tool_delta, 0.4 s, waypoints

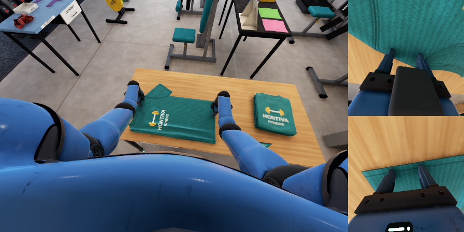R 333 870 459, 0 100 0, -14 0 -99, 61. L -285 870 550, 1 100 0, -15 0 -99, 61. Base. Camera 885, 0 90 43, 100 0 0

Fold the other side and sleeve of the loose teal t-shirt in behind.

R500500503500500500499 L500500502500500500499 B500500500
